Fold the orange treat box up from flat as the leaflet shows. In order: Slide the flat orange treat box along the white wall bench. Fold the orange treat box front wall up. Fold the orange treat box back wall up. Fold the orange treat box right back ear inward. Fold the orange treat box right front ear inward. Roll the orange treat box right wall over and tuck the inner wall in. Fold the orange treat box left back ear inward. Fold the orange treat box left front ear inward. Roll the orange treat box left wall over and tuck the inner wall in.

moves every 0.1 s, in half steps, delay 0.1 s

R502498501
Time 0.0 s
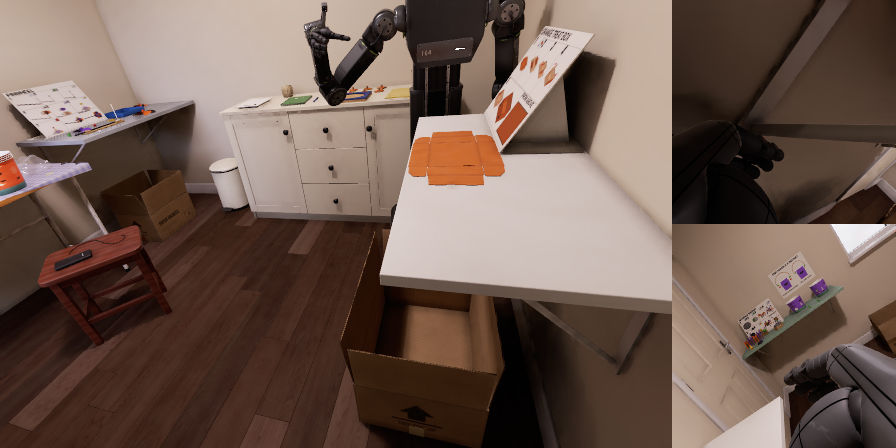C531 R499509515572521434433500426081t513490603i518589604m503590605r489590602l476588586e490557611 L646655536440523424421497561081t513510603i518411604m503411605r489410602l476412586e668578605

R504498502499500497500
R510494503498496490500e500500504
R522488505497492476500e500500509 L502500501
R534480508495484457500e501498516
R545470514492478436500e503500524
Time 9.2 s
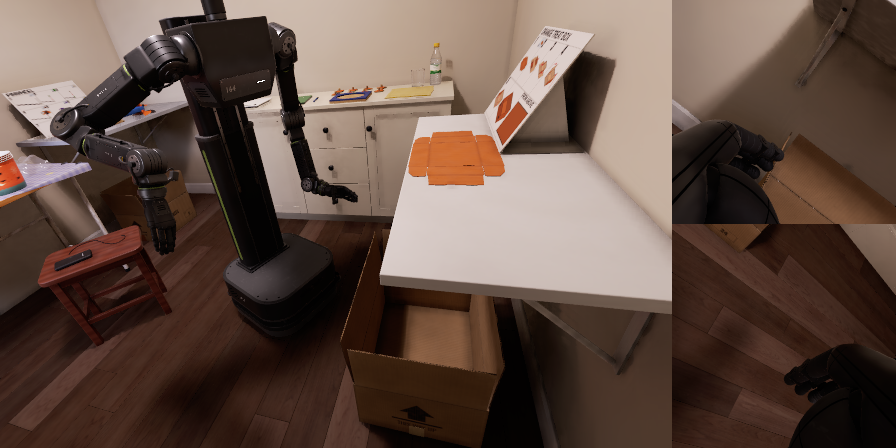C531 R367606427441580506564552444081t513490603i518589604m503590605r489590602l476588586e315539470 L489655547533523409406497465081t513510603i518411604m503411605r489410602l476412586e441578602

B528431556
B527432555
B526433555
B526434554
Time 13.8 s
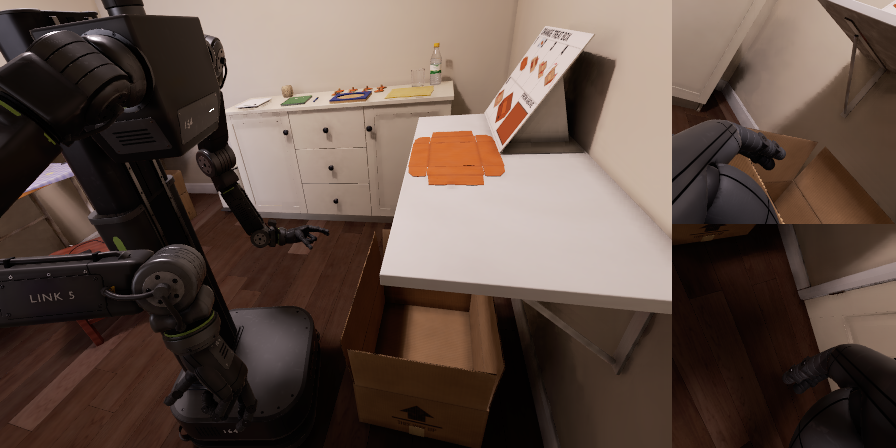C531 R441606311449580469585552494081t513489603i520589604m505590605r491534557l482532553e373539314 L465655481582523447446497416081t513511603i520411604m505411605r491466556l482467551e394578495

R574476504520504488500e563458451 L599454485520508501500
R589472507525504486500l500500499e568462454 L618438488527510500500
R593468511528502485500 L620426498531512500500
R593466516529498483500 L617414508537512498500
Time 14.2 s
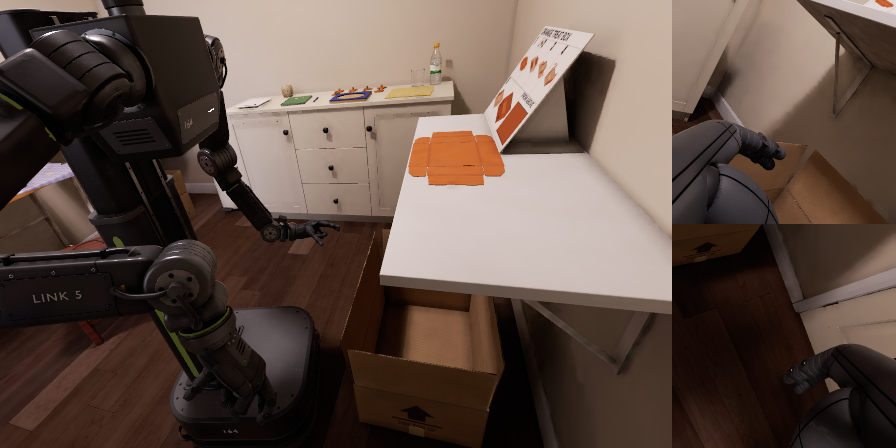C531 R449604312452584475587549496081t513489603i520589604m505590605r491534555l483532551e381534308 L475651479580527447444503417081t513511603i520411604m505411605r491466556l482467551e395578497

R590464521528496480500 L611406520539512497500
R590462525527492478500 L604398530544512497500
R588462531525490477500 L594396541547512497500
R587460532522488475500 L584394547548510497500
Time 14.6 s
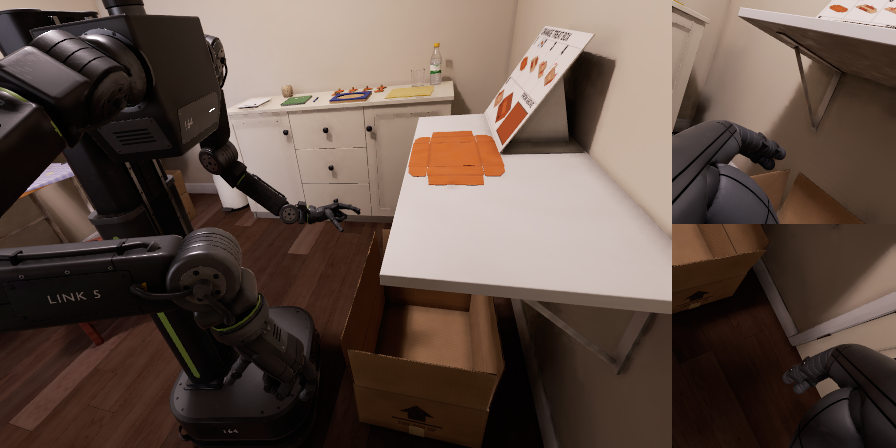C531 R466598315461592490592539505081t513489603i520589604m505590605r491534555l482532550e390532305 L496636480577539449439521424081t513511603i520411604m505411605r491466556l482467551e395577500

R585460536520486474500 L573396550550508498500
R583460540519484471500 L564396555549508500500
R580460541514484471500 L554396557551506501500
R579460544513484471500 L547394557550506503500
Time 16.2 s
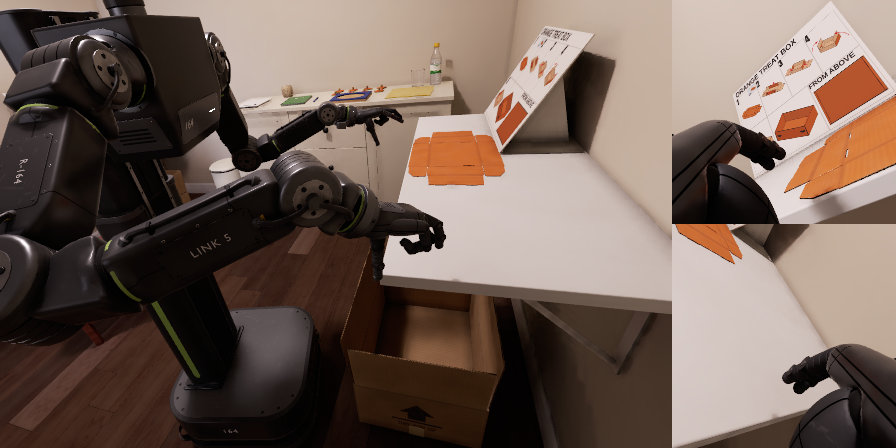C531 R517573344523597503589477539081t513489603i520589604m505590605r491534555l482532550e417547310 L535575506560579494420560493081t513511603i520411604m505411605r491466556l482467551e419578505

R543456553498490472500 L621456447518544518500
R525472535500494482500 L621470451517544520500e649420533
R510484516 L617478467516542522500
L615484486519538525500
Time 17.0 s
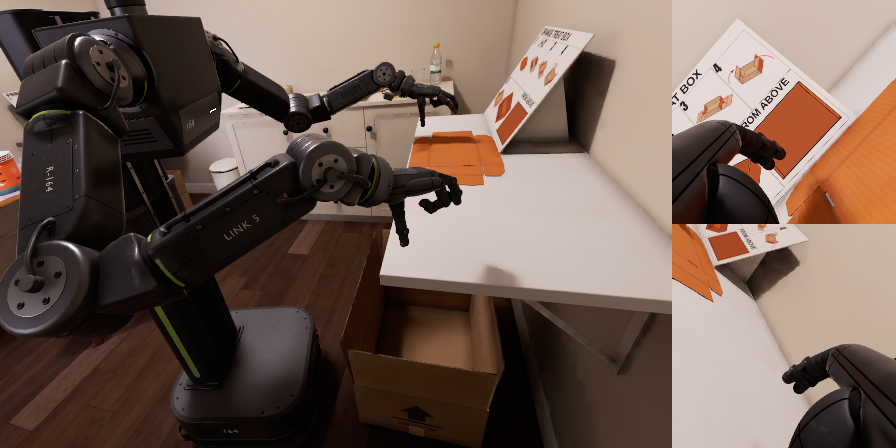C531 R526565354540592504581463545081t513489603i520589604m505590605r491534555l482532550e423551315 L570567496538592491415538537081t513511603i520411604m505411605r491466556l482467551e462554514

hold
hold
hold
hold
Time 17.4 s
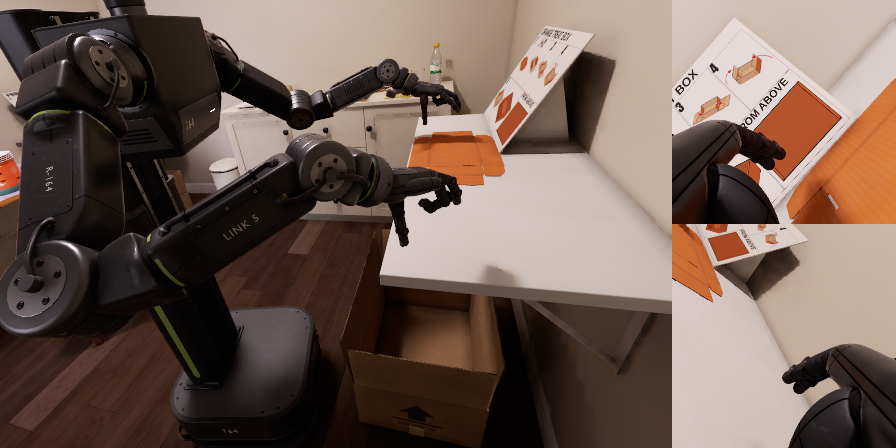C531 R526565354540592504581463545081t513489603i520589604m505590605r491534555l482532550e423551315 L571566496537593491415537538081t513511603i520411604m505411605r491466556l482467551e464552514

hold
R496498500 L496498500
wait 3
R498500499 L507516495511504510500
L518534491522508522500
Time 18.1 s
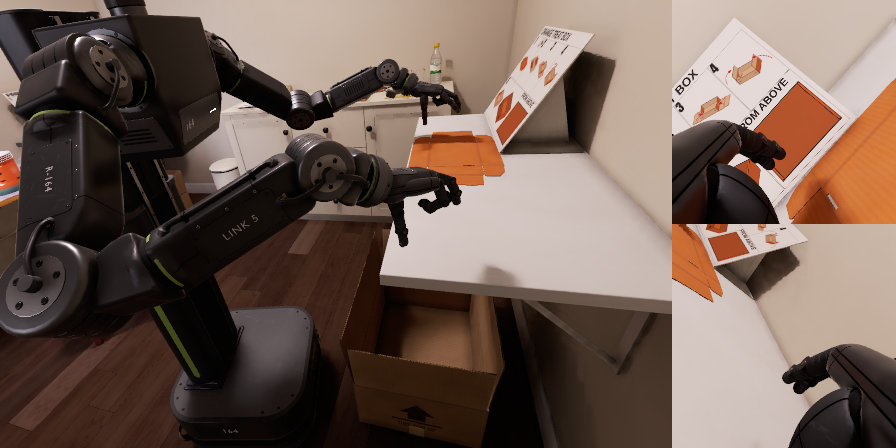C531 R526565354540592504581463545081t513489603i520589604m505590605r491534555l482532550e422551315 L570567496537593491415537538081t513511603i520411604m505411605r491466556l482467551e463553514

L525548486529512528500
L525550486530514529500
L520550488529514523500
L513546491526512520500
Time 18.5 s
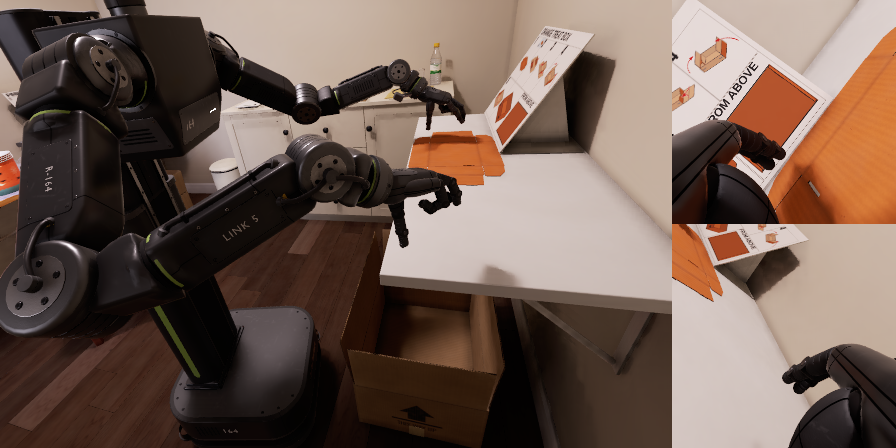C531 R526565353540592504581463545081t513489603i520589604m505590605r491534555l482532550e422551314 L574573495525597501414521546081t513511603i520411604m505411605r491466556l482467551e470547510

L507544495520510514500
L504542497517510511500
R497498501 L501540498513508506500
L498536499509506505500
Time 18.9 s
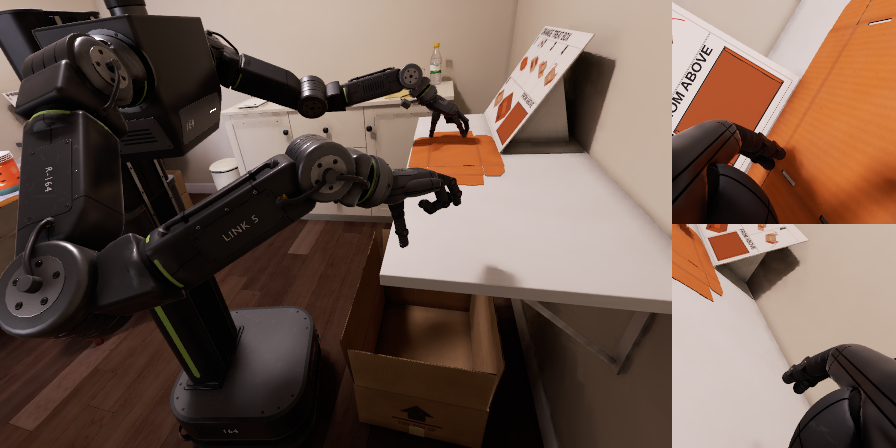C531 R526565353540592504581463545081t513489603i520589604m505590605r491534555l482532550e422551314 L575581494516598512416507553081t513511603i520411604m505411605r491466556l482467551e476543505

L496526498
hold
hold
hold
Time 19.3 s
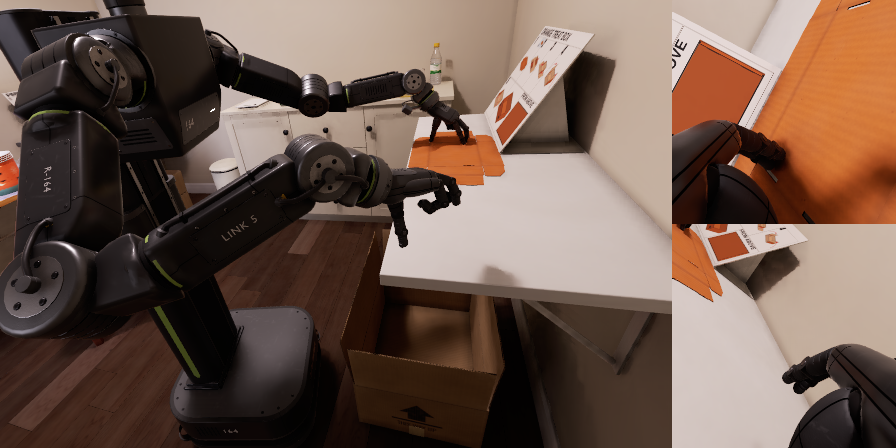C531 R525565353540592504581463545081t513489603i520589604m505590605r491534555l482532550e422551314 L575585493514598516417503556081t511511603i520411604m505410605r491466556l482467551e477542503

Lt502499501
Lt503499501
L495508502t503498501i501500500
L481510488
L463512470t504498501
L451512446t505498501
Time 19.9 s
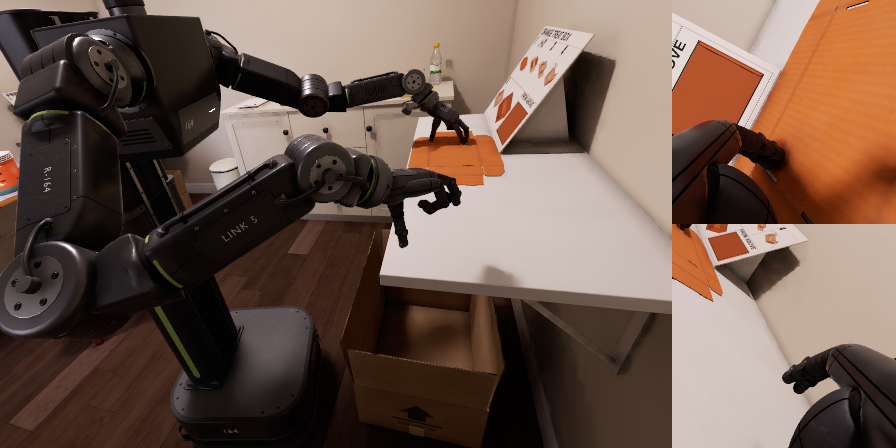C531 R526565353540592505581463545081t513489603i520589604m505590605r491534555l482532550e422551315 L575585493514598516417503556081t510511603i519410604m505410605r491466556l482467551e477542503

L446510426t506498501
L445510405t507498501
L445510392t508497501m501501500
L443510377i502501500m501501501
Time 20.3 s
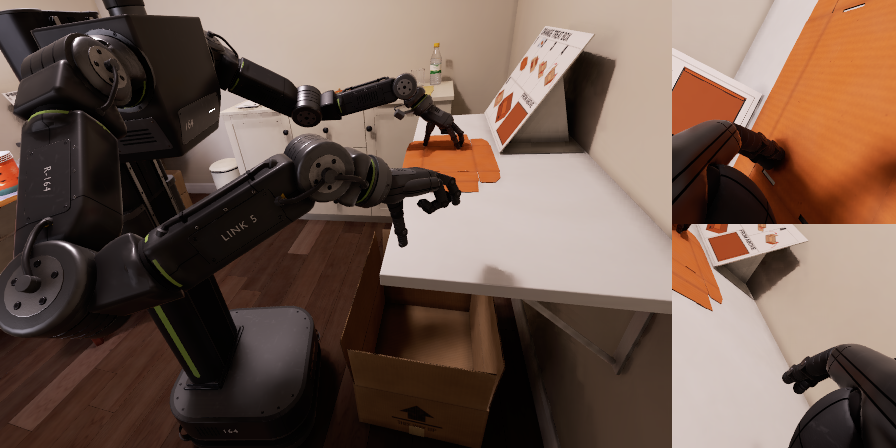C531 R525565353540592504581463545081t513489603i520589604m505590605r491534555l482532550e422551315 L568585483515598516417503556081t509512602i519410604m505410605r491466556l482467551e471550505

L442510370t509496502
L442510366t509495502
L444512362i501501500m502500500
L445512365t509494502i501502500
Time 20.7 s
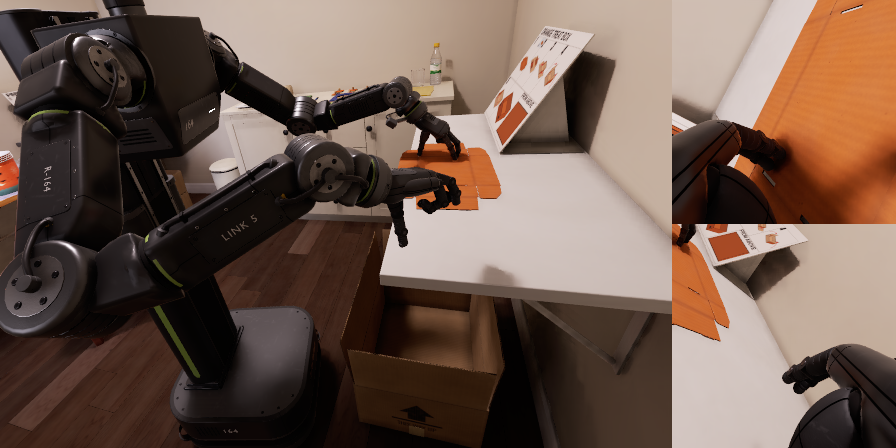C531 R526565353540592504581463545081t513489603i520589604m505590605r491534555l482532550e423551315 L559585464515597516417503556081t511512602i520411604m504411605r491466556l482467551e468556500

L446510367i500503501
L446510367i500505501e502510452
L445510365t509493502i500507502e514494464
L447510366t509492503i500508503e525478472
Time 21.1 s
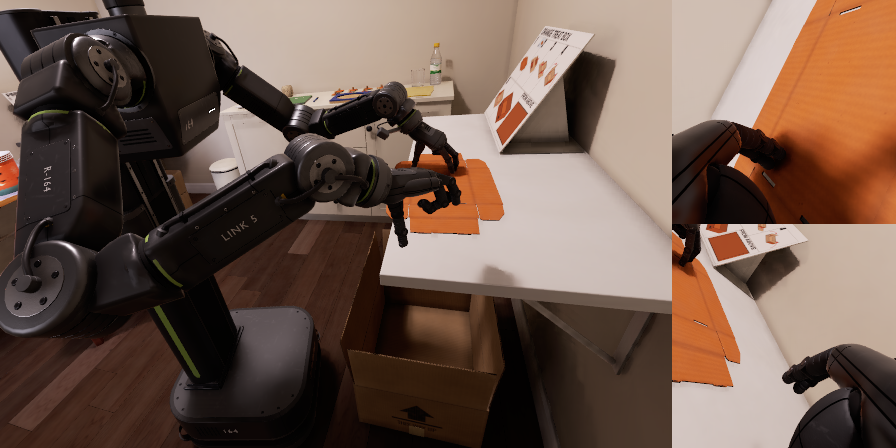C531 R526565353540592504581463545081t513489603i520589604m505590605r491534555l482532550e423551315 L551585443515598516417503556081t512513602i520411604m505410605r491466556l482467551e467560491

L447510366i500509503e533470470
L449510371t508491503i501510503e538464465
L449512378i501510502e538460461
L455512390t507490503i502510502e527470451
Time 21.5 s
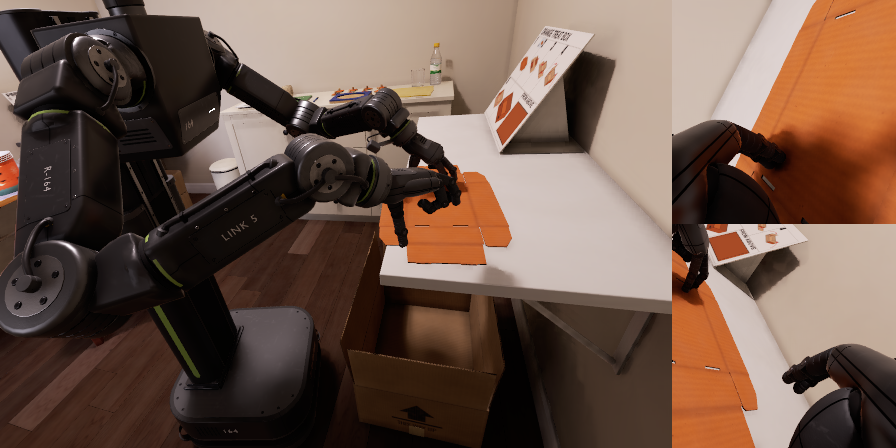C531 R526565353540592504581463545081t513489603i520589604m505590605r491534555l482532550e422551315 L544585422515597516417503556081t514513602i518413605m506410605r491466556l482467551e472555486

L460512401i502510502m499500500
L465512418t507489503i503511502
L471512429
L479512453t507488504
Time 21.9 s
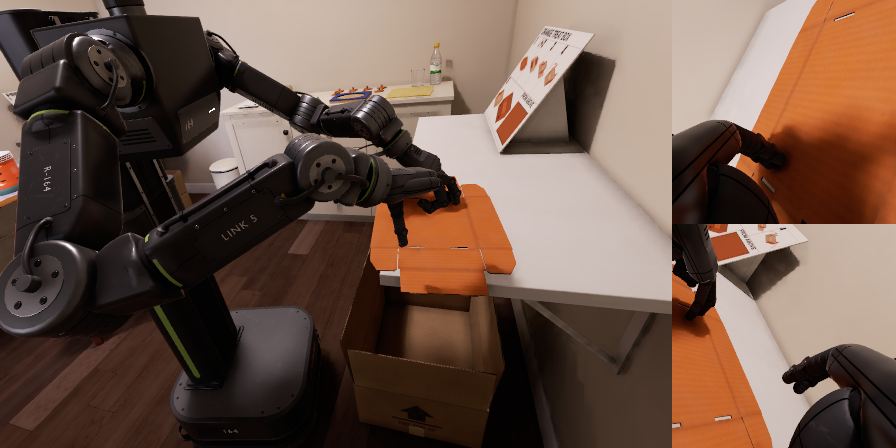C531 R526565353540592504581463545081t513489603i520589604m505590605r491534555l482532550e423551315 L538585406515598516417504556081t513513602i517414605m506410605r491466556l482467551e475551478

Lt506489503i504509502
hold
Lt506489503i505509502
Lt505489503
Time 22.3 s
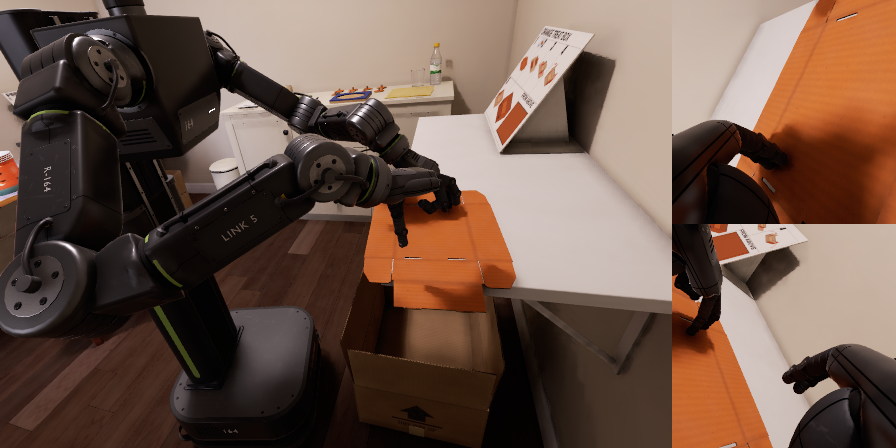C531 R526565353540592504581463545081t513489603i520589604m505590605r491534555l482532550e423551315 L536585400515598516417504556081t514511603i519415605m505410605r491466556l482467551e475551473

Li503510502
R501500503 L496510500499500502500t502491502i502510502m500503500
R511500510496498503500 L496494503496494503500t499490502i501510501m500508500e506492505
R524502519493496505500 L496476504492486503500t499488501i501512500m500512500e513482513
R531502527492494507500 L494472508488486501500t500485501m500512500e514480521
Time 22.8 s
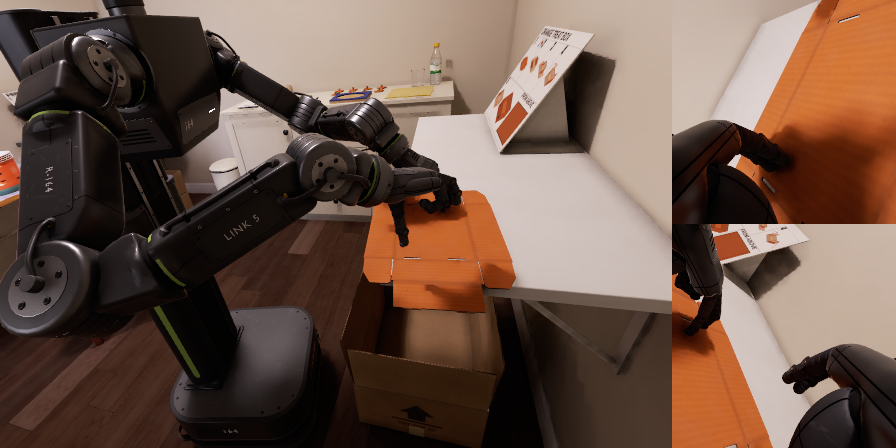C531 R526565354539592504581464545081t513489603i520589604m505590605r491534555l482532550e423551315 L535584400514598515416504554077t513507604i520420606m505415605r491466556l482467551e475551473

R534502531489494508500 L494472508487490498500t500495500i499496499m500501500e512484526
R531504531489494508500 L487480507486496497500t501480499i499506499m500510499r500500498l501500498e508490529
R529508531489494508500 L486484506486500497500t500497500i500502500m500502500r500500499l501500500e505494530
R527512527491494509500 L482488504487502495500t500498500m500505500
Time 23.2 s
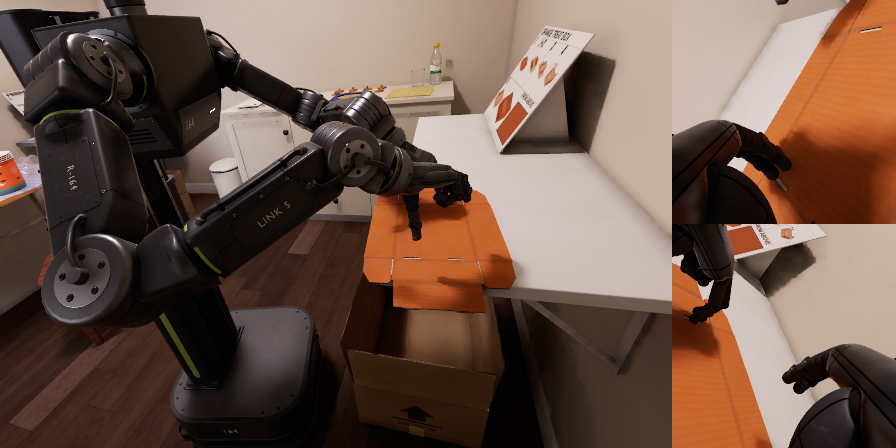C531 R531566357535594501581469549081t513489603i520589604m505590605r491534555l482532550e431552318 L535581401514598510413507549059t513495605i520424606m505423605r491466555l482467550e477548477

R528514525491494509500 L481490506487504495500r500500501
R525516522489496508500 L478492504487504495500
R522518522490496506500 L475492505487506495500m500501500
R520518522490494506500 L471492503487508494500
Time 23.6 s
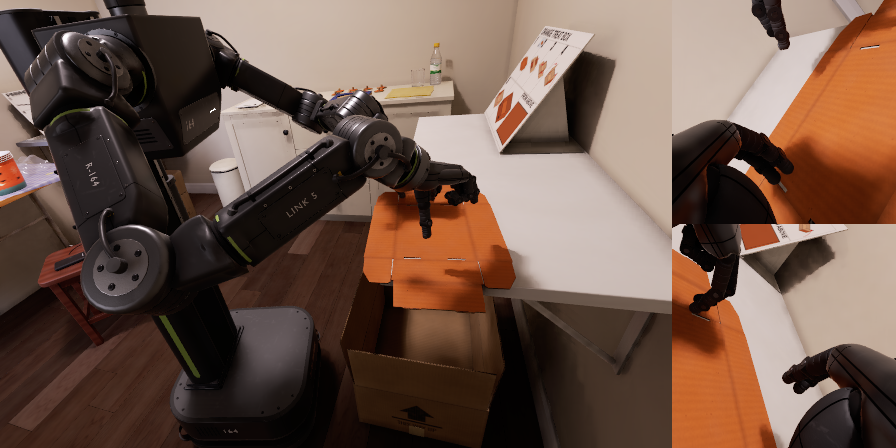C531 R536569361530595496581477554081t513489603i520589604m505590605r491534555l482532550e438552322 L532579401517599501415514550052t513493605i520428606m505427605r492466556l483467550e477549482

R519520521490494506500 L469492504487510494500
R518522518490494506500 L465492503486512493500
R516524517490496506500 L461494503486514493500
R513526513490496506500 L457492501486518493500
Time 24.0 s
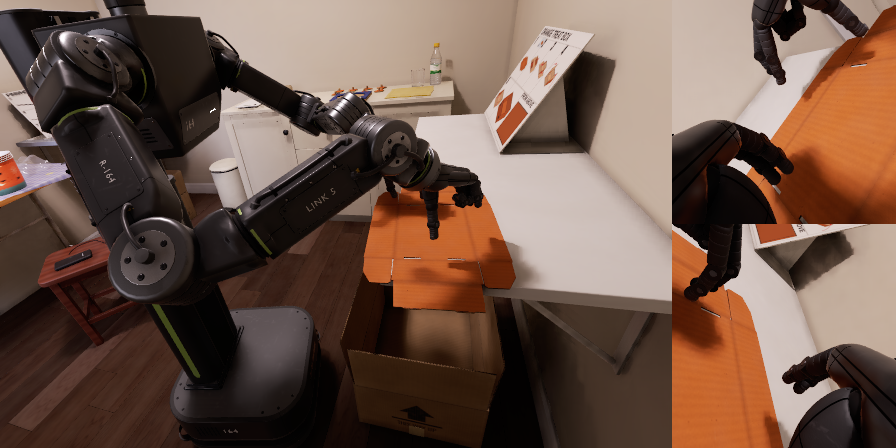C531 R539572364527596493580482557081t513489603i520589604m505590605r491534555l482532550e443552325 L528578401520598495417520553052t513493605i520428606m505428605r492466556l483467550e474552487

R510528512488496505500 L454492502486520493500e475522537
R506528510488494505500 L452492498485524490500
R504530509488494505500 L447492498485528490500
R503532508490494506500 L442490495485532490500
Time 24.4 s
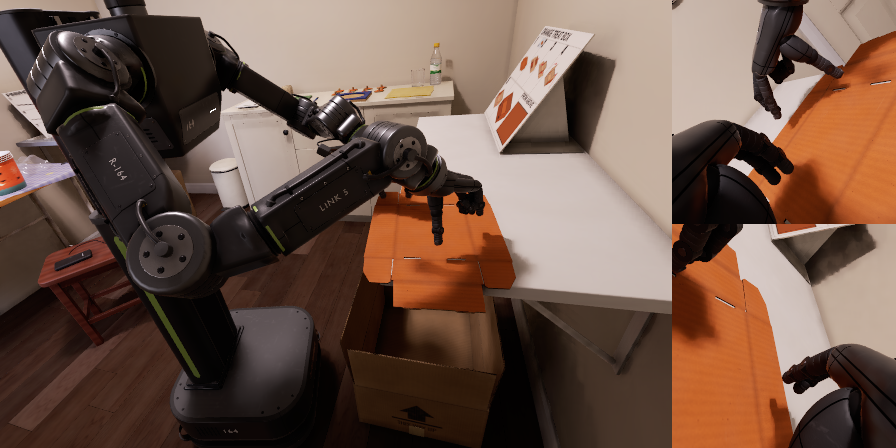C531 R541578366523596487579489560081t513489603i520589604m505590605r491534555l482532550e446553328 L520577401524596483426529560052t513493605i520428606m505428605r492466556l483467550e471555493

R502536505490496506500 L438490494484534492500
R500540504490496506500 L433490491482538491500
R499540502491496504500 L434490489482540491500
R496530503 L448492492487532494500
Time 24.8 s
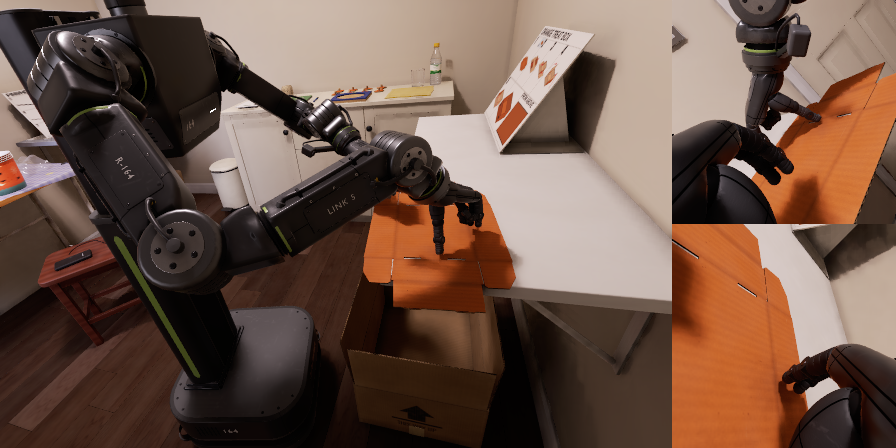C531 R542583366520596483578495563081t513489603i520589604m505590605r491534555l482532550e448553330 L511575399524593471440538570052t513493605i520428606m505428605r492466556l483467550e467557499

R495518502
R488516501497500501500 L487498498
R481514502
Rt504501500
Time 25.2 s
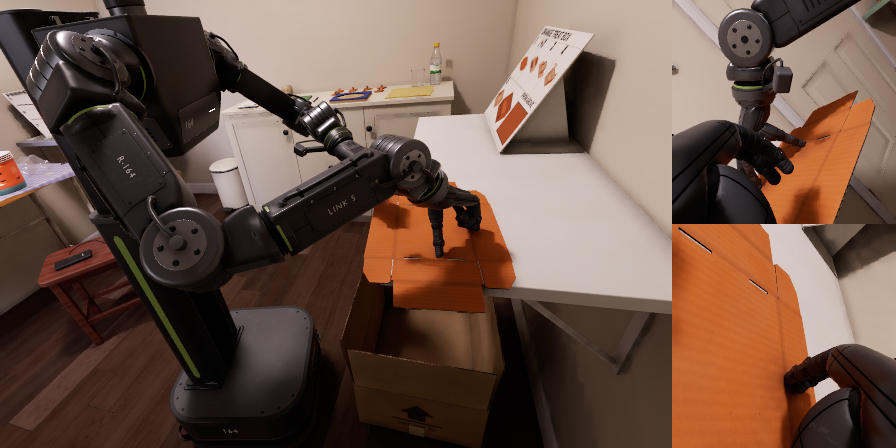C531 R541585367520596480577497563081t509489603i518590604m505590605r491534555l482532550e448554331 L506574398523591464449542575052t513493605i520428606m505428605r492466556l483467550e466556503

Rt506500501i502499501
R491512500t508500501i503498501m501498501
Rt510499501i503497501m501497501
Rt511499501m502497501
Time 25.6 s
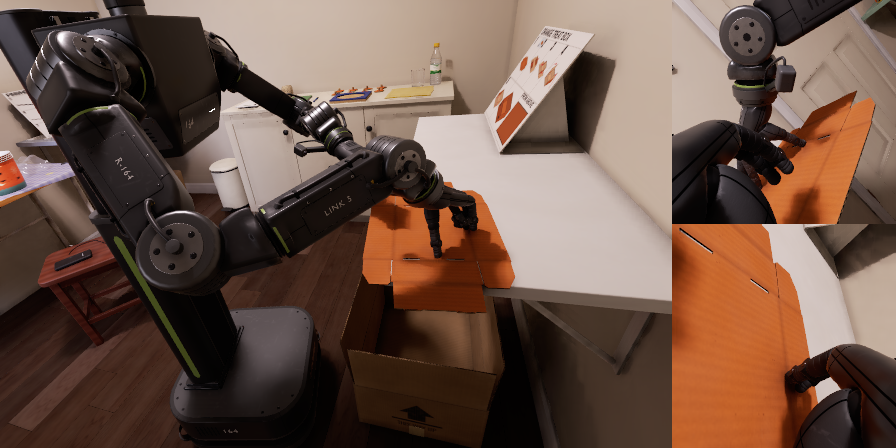C531 R540585367520596480577497563081t506491603i518591604m504592605r491534555l482532550e447554330 L506574398522591464449542575052t513493605i520428606m505428605r492466556l483467550e466556503

Rt512499500i503497501m502496500
Rt513499501i503496502m502496501
Rt513499501 Le479524487
Rt513499500m501496501 Le455550473
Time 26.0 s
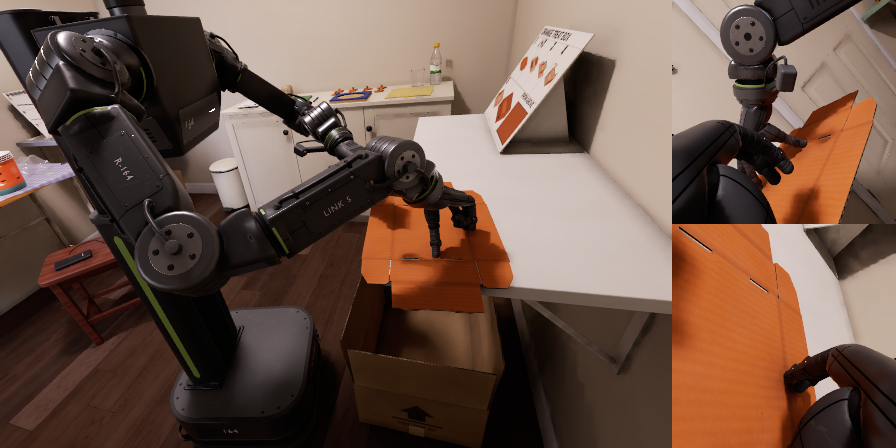C531 R540585367520596480577497563081t509490603i519591604m505591605r491534555l482532550e447554330 L506574398522591464449542575052t513493605i520428606m505428605r492466556l483467550e466556503

Ri503496501 L498500499e435572456
Rt513500501 Le423578443
Rt512502501 Le416576431
Rt512503501 Le422562434
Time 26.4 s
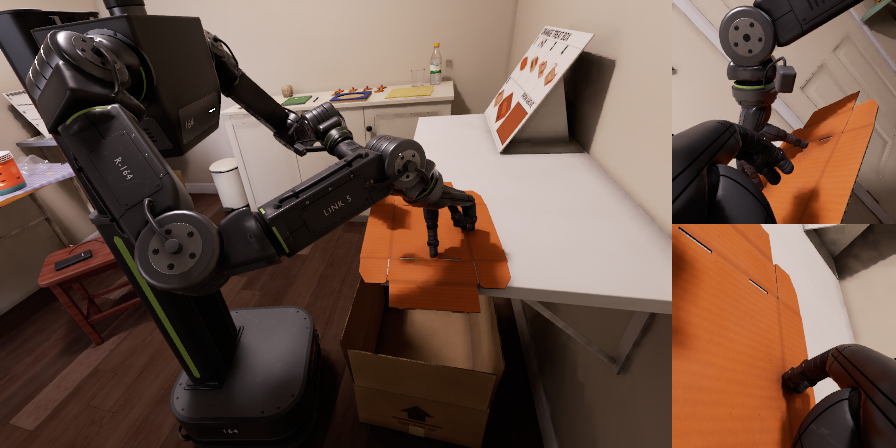C531 R540585367520596480577497564081t512487602i520588605m506589605r491534555l482532550e447554330 L505574398522591464449542575052t513493605i520428606m505428605r492466556l483467550e458565498

L501502503
Ri502499500
Rt511504501
Rm499498500
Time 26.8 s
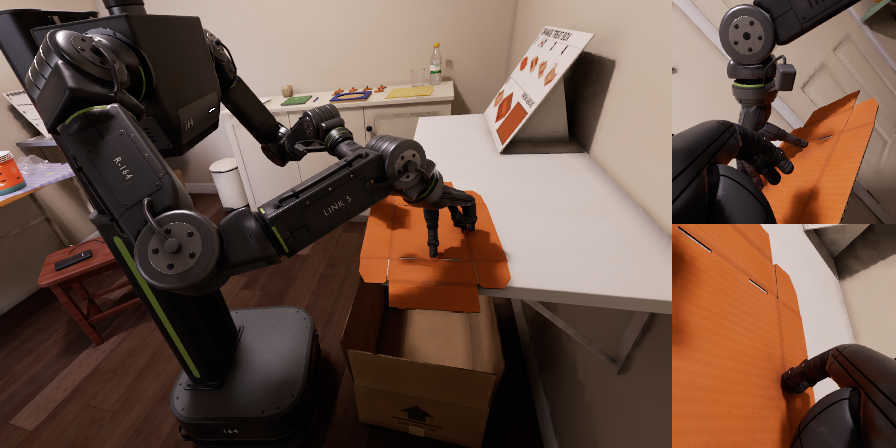C531 R540585367520596480577497564081t513487603i520588605m506589605r491534555l482532550e447554330 L506574398522591464449542575052t513493605i520428606m505428605r492466556l483467550e449573490

hold
Rt511505502m499499501
Ri501500500
R496518500 L499518497496500498500
R496522500501498503500t510506502 L501542494490502497500
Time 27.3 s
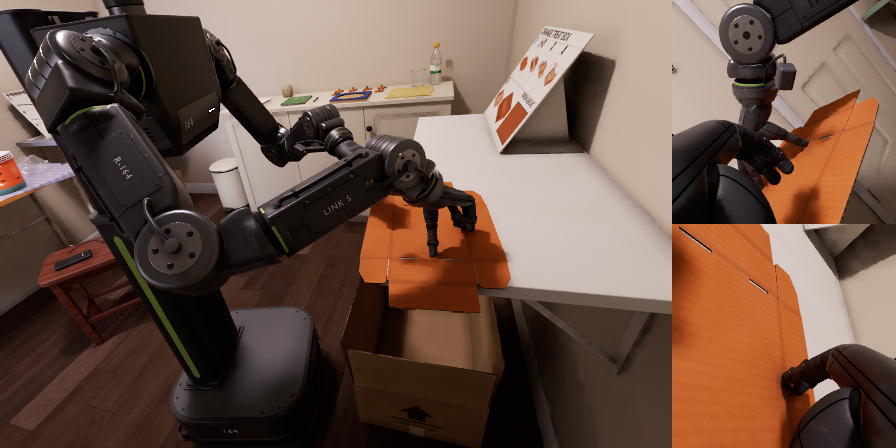C531 R540585367520596480577497564081t513488603i520588605m505588606r491534555l482532550e447554330 L506574398522591464449542575052t513493605i520428606m505428605r492466556l483467550e448573490

Rm500501500 L511560492488502496500
R496522500 L522562491
L529542492
Rt510506502 L529514492498502499500
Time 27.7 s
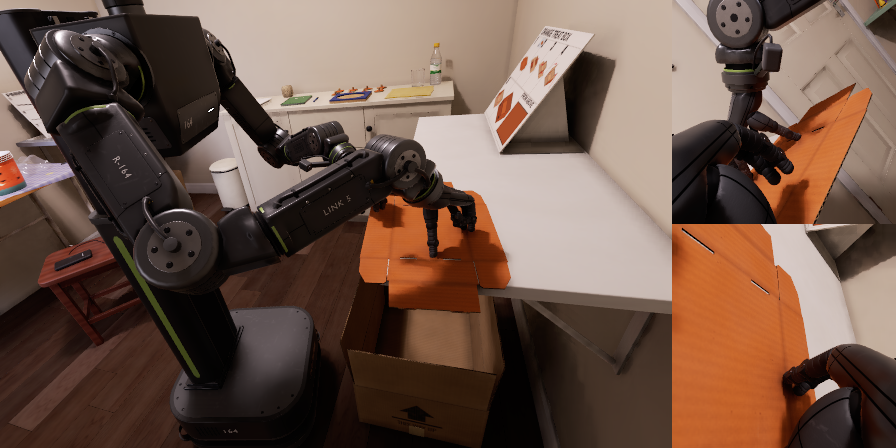C531 R540585367520596480577497564081t513488603i519589604m504588605r491534555l482532550e447554330 L508583397523588459450547573052t513493605i520428606m505428605r492466556l483467550e446574491

Rm502502500 L528482494500504500500
Rt510507502 L529458492502508501500
L538444490504510502500t499500500
L548440489505512503500t497497500
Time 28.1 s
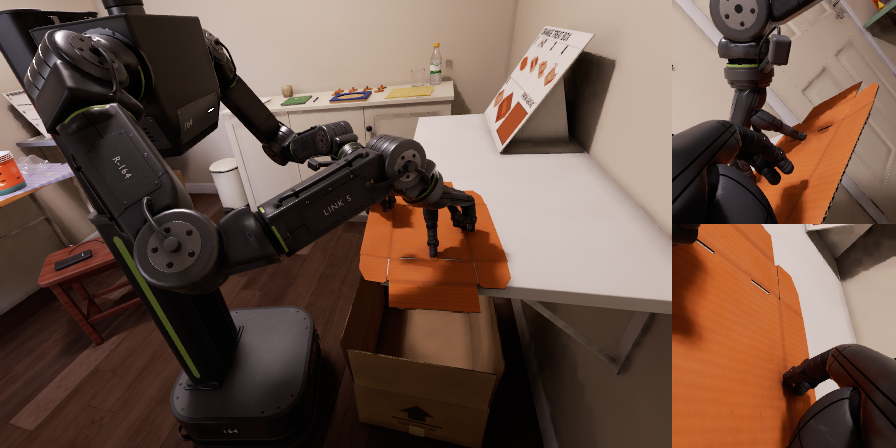C531 R540585367520596480577498564081t513489603i519589604m504589605r491534555l482532550e448554330 L512581395522589459452546575056t516497605i520428606m505428605r492466556l483467550e450572490

Ri503499500m503502500 L566450484505512503500t495494500
Rt510507502 L581470481505512503500t493491500e589434484
L579488481507512504500t493491500
Ri503499500 L565500486509508505500t494492500
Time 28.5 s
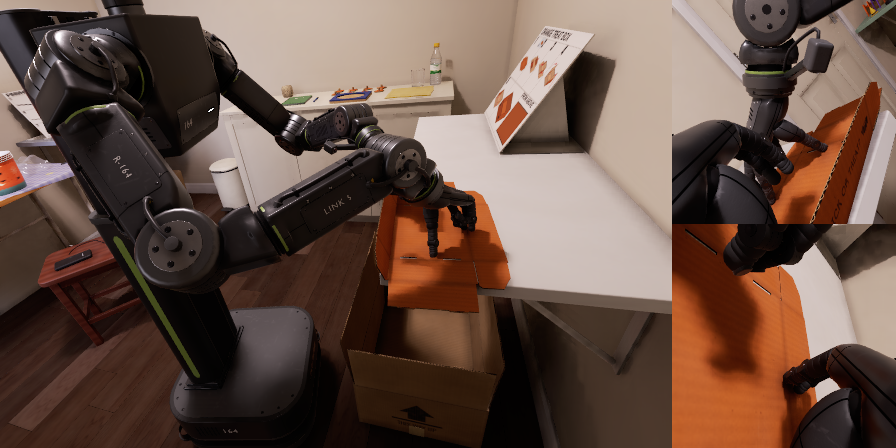C531 R540585367519596480577498564081t513489603i519589604m505590605r491534555l482532550e448554330 L521574393518590460456543579056t515496604i520428606m505428605r492466556l483467550e461565487

Ri503499500 L538504492511504505500
Ri503499500 L511502496513500506500t495494500
Rt509508502 L487502504520496510500
L469502513526492511500t496495499
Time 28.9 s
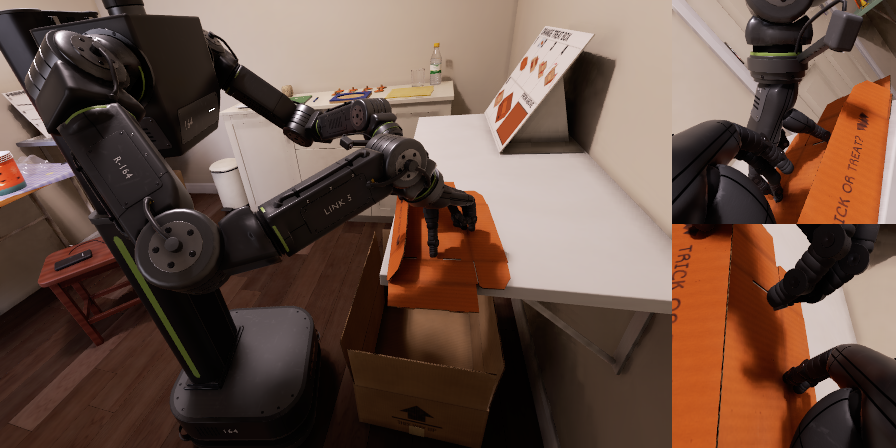C531 R540585367519596480577498564081t513489603i520589604m505590605r491534555l482532550e448554330 L527574392514593466457537582051t512492605i520428606m505428605r492466556l483467550e469558485

L468516515535490515500t496497499
L476532512541490516500t497500500
Rm503501500 L487544507541492516500t499502500e524474474
Ri503498500 L496546503538494517500t500503500e532464471
